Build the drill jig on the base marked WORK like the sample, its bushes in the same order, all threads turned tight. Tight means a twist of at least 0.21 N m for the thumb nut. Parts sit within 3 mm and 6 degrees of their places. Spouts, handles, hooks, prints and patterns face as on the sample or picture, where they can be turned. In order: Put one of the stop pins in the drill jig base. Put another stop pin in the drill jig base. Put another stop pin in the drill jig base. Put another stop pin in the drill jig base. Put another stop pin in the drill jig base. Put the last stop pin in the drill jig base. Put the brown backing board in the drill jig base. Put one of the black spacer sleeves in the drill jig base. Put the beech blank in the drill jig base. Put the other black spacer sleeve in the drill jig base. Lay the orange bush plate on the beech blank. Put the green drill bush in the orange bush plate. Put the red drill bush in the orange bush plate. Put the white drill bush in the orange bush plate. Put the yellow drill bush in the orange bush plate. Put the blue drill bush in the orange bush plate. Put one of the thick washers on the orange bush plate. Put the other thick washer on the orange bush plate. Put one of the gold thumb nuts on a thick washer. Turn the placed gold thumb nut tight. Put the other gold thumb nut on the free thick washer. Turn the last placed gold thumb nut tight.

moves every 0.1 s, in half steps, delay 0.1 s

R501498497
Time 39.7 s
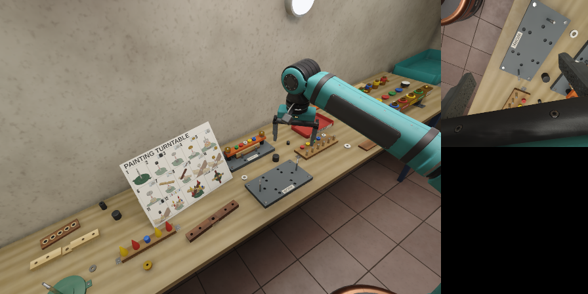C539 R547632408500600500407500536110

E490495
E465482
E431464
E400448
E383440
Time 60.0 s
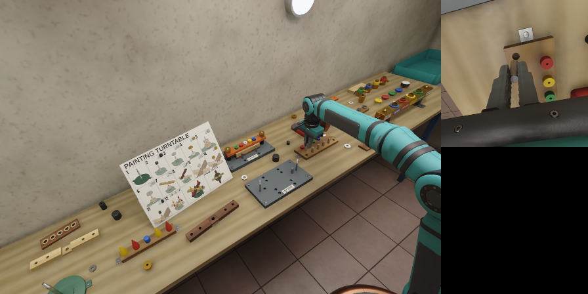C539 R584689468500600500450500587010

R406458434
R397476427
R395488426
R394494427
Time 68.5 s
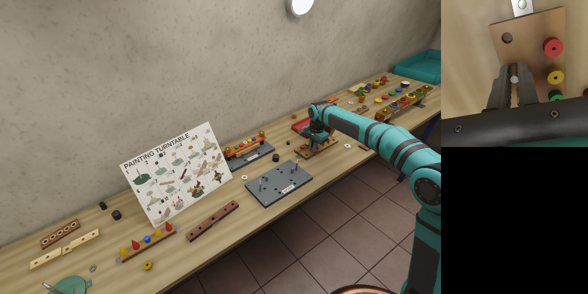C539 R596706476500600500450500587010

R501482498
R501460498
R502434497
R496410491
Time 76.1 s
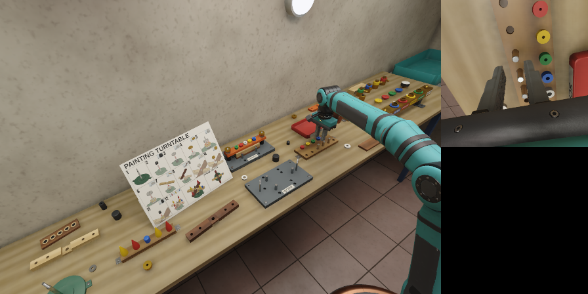C539 R604693481500600500450500587025

R501514498
hold
hold
R499508497
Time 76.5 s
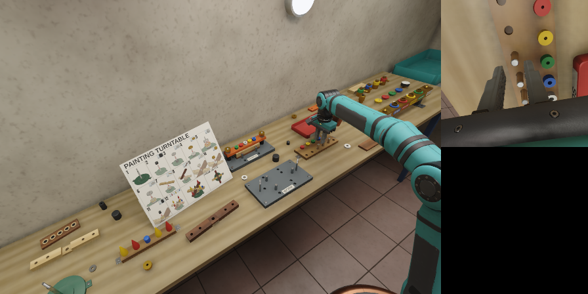C539 R605695481500600500450500587025

R499522497
R499540497
R501548498
R502544497
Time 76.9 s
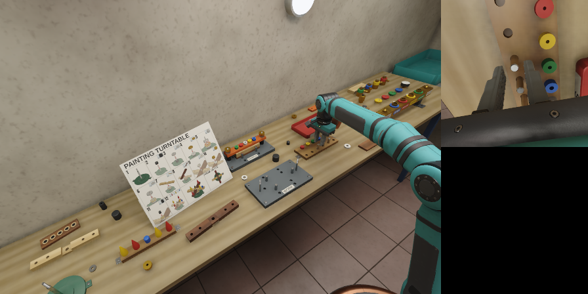C539 R604701481500600500450500587025

R502530497
R502514497
hold
hold
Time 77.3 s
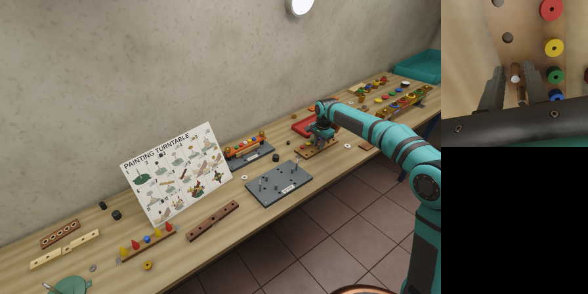C539 R605706481500600500450500587025

hold
R499498497500500500474
hold
hold
hold
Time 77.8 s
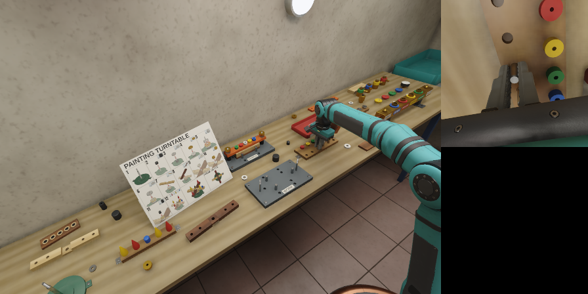C539 R604706481500600500450500587010

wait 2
R501496498
R501486498
R501472498
R502446497
R499424495
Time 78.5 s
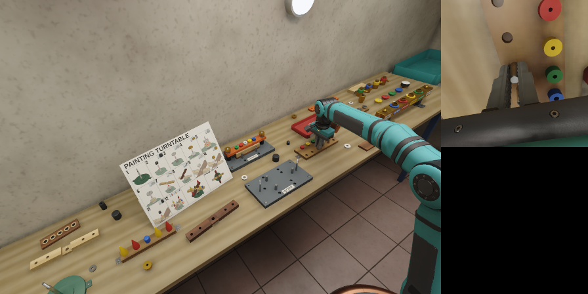C539 R604703481500600500450500587010

R480408482
R457408463
R429428443
R410454427
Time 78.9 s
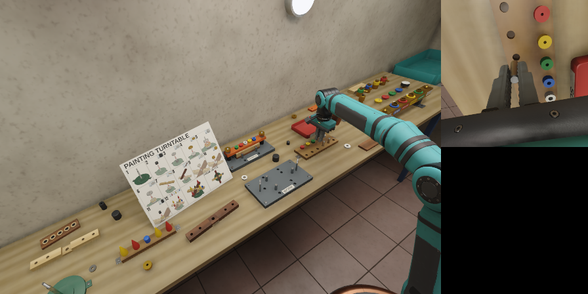C539 R600689477500600500450500587010

R398476420
R395488418
R395494418
R396498417
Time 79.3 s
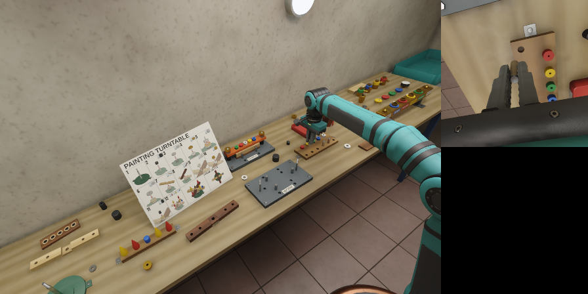C539 R582685464500600500450500587010

R396498417
R397496415
R396496417
R396496417
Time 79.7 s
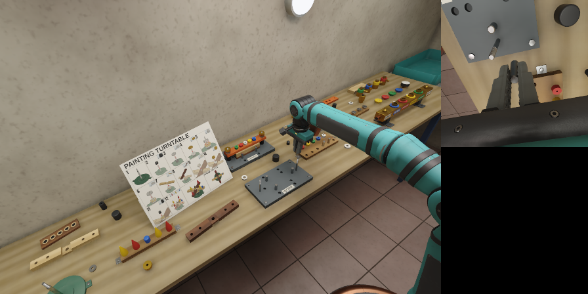C539 R563685449500600500450500587010

R393498417
R393500417
R395504418
R397512418
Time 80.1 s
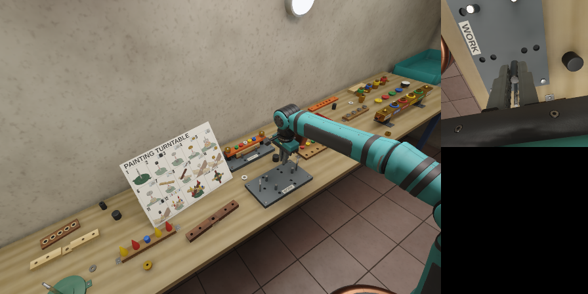C539 R544685435500600500450500587010

R405528424
R418544434
R446558457
R474564478
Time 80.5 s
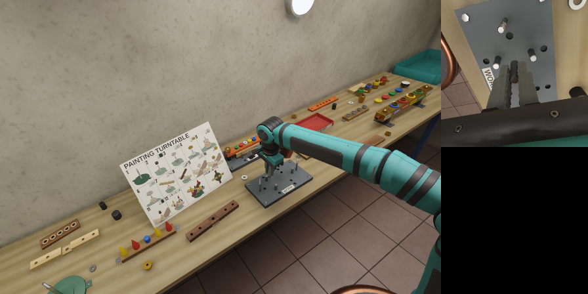C539 R528691422500600500450500587010

R493552492
R499536497
R501516498
R501506498
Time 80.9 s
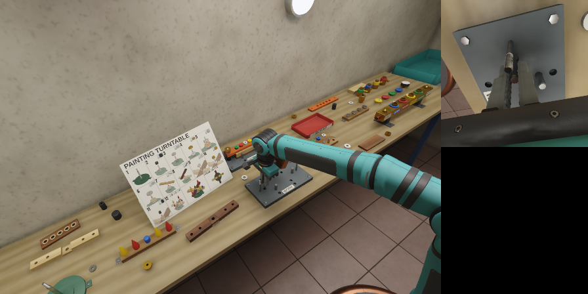C539 R526700421500600500450500587010

hold
hold
R499500497
R499506497
R499512497
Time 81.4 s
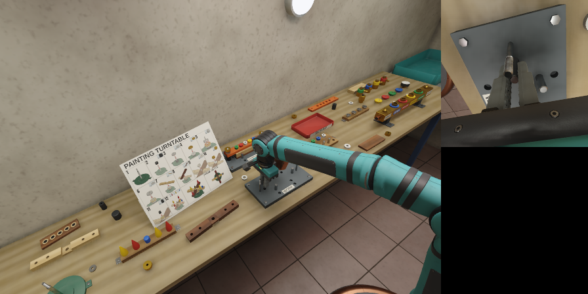C539 R526701421500600500450500587010

R501516498
R501518498
R501518498
R502520497
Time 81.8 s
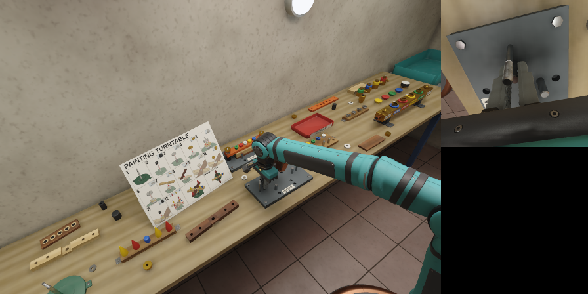C539 R526704421500600500450500587010

R502518497
R501516498
R501510498
R501504498
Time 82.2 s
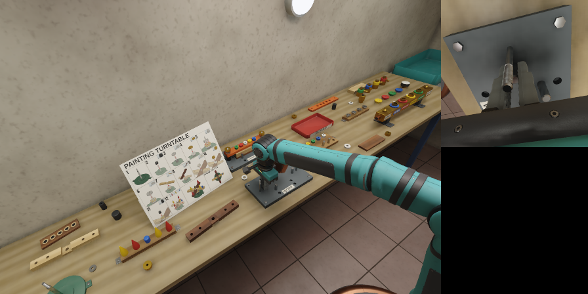C539 R526705421500600500450499587010

R499498497
hold
R502496497
hold
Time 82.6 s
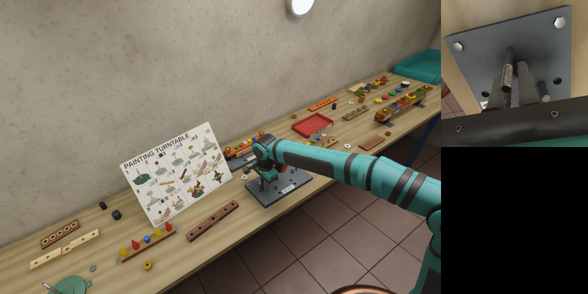C539 R526705421500600500450500587010

hold
hold
R502496497500500500515
hold
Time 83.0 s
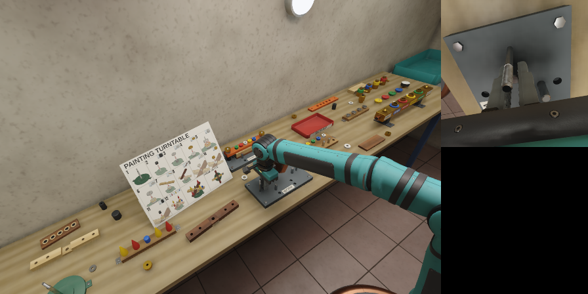C539 R526705421500600500450500587024

hold
R499498497
hold
hold
R501496498
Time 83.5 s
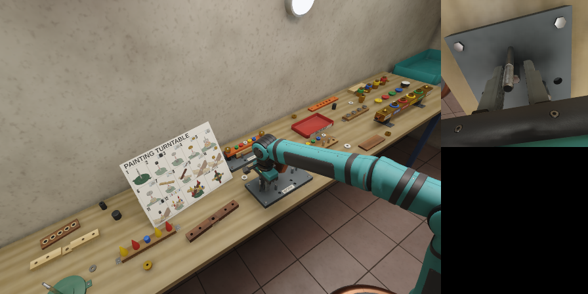C539 R526705421500600500450500587025

R501486498
R503470499
R506442501
R514420508
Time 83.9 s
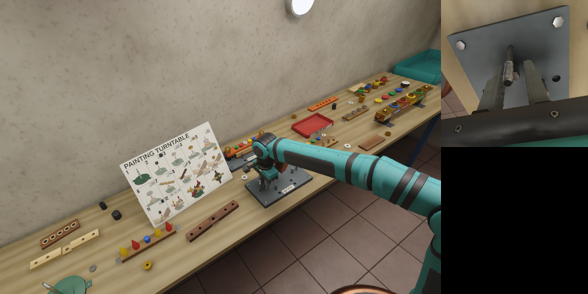C539 R526701421500600500450500587025

R539410525
R566416545
R592436565
R603456573
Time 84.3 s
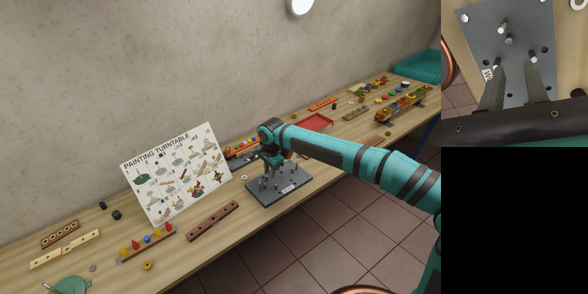C539 R535686428500600500450500587025

R610478577
R611486580
R611492580
R611492580
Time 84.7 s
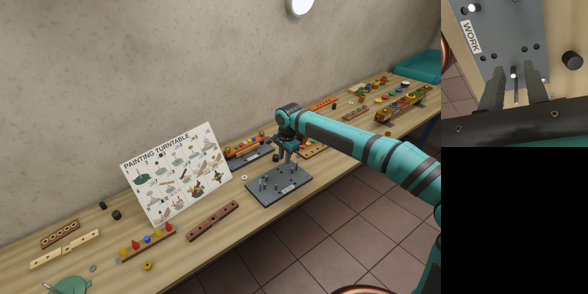C539 R555683442499600500450500587025

R612494578
R613494579
R613494580
R611492580
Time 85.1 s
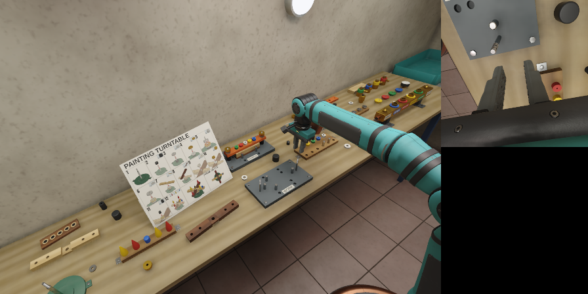C539 R574682457499600500450500587025

R611494580
R611494580
R613498580
R612504579
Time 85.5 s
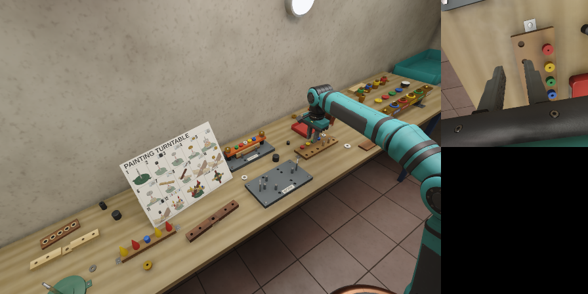C539 R594682471499600500450500587025

R607518575
R594534568
R570550550
R543560530
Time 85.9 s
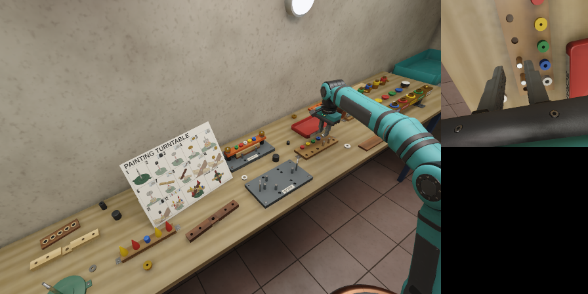C539 R611687484499600500450500587025

R519552511
R506536501
R501516498
hold
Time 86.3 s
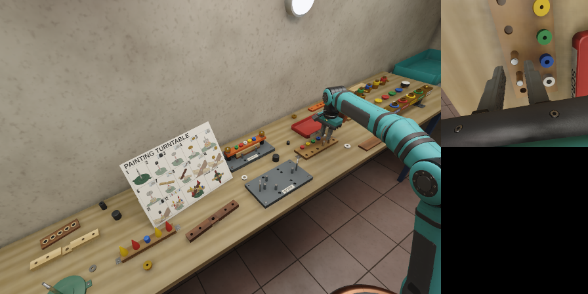C539 R613695486500600500450500587025

hold
hold
R501508498
R501520498
R501540498
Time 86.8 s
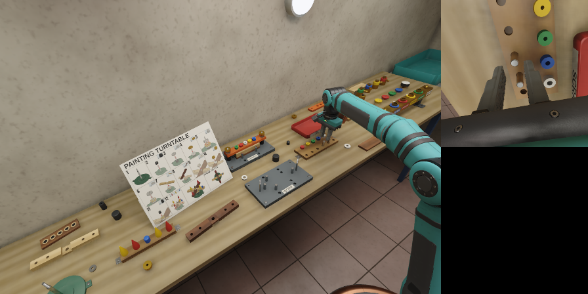C539 R613696486500600500450500587025

R501548498
R502544497
R502532497
R502514497
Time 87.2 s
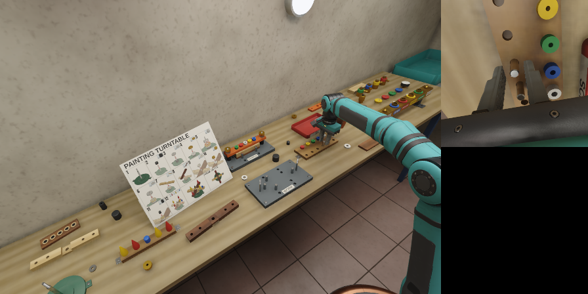C539 R613704486500600500450500587025

hold
hold
hold
R501496498500500500474
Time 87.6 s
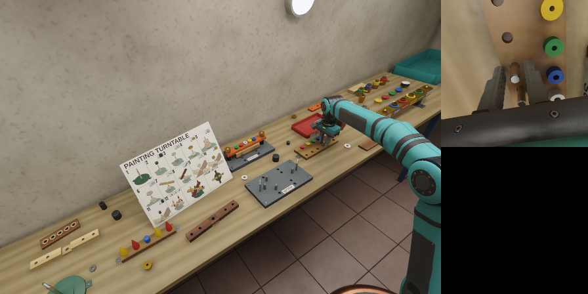C539 R613706486500600500450500587025

hold
hold
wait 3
R501492498
R501482498
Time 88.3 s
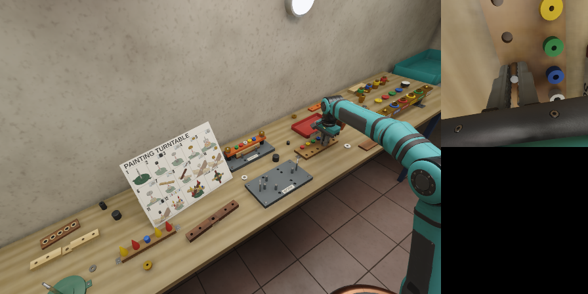C539 R613706486500600500450500587010

R501460498
R500434496
R486416488
R465410473500498500500
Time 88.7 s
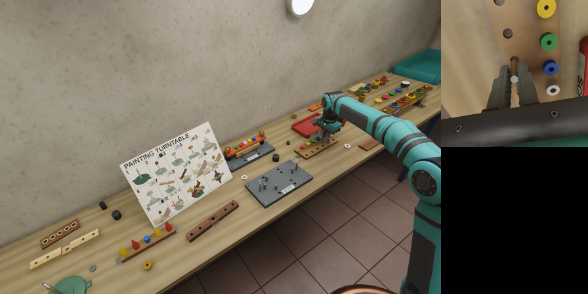C539 R612695485500600500450500587010

R434424455500496500500
R411448439500490500500
R396470429500486500500
R391486424500484500500
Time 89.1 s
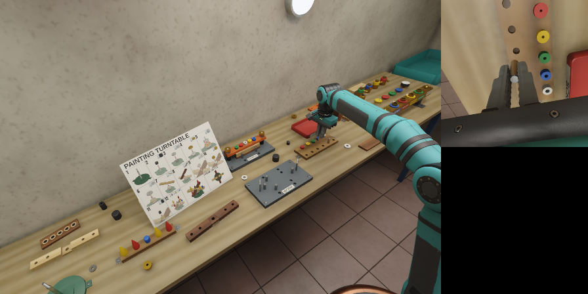C539 R596686475501600500445500583010

R391494425499486502500
R390496423499486502500
R390498424499484502500
R390496423500484500500
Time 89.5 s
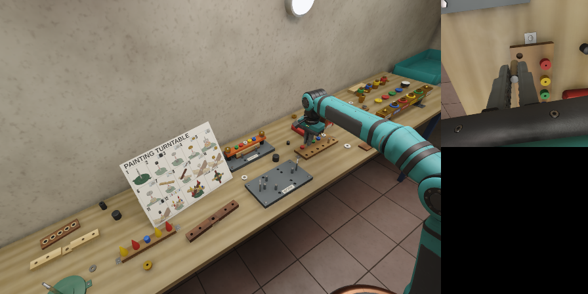C539 R579686463500600500438500579010

R391500425500484500500
R391504425500486503500
R394516427500486503500
R402528433500490503500
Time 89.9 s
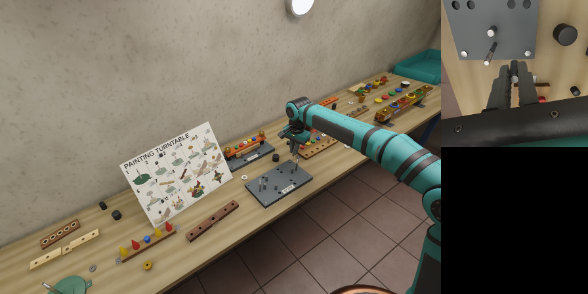C539 R560687450500600500431500573010

R423546447
R454558469499498501500
R483560486
R499546496
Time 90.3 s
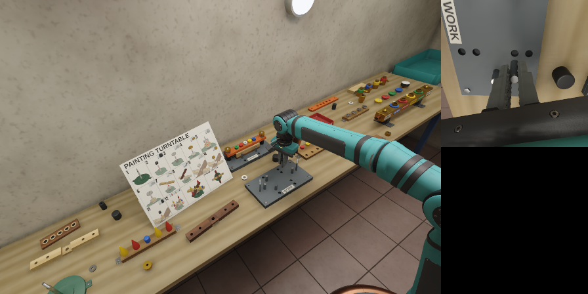C539 R549697444500600500429500571010

R500526497
R501508499
hold
hold
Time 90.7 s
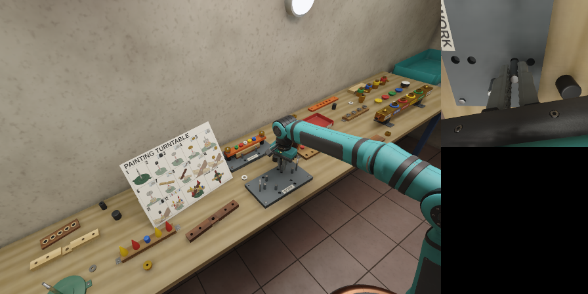C539 R549700444500600500429500571010

hold
R501502499
R501506499
R503512497
R501514496
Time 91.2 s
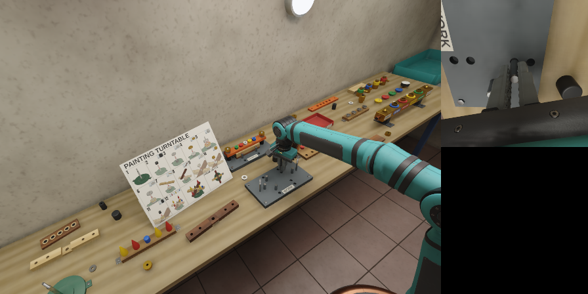C539 R549702444500600500429500571010

R501518496
R500518497
R501520499
R501520499
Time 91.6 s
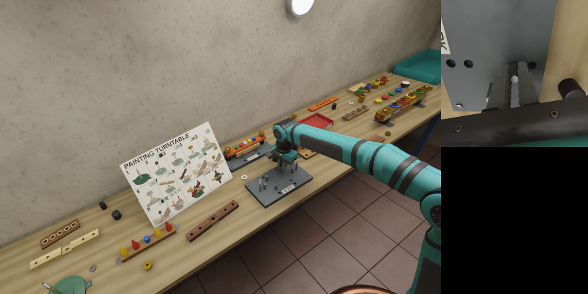C539 R549704444499600500429499571010

R501518499
R501512499
R501506499
R501498499
hold
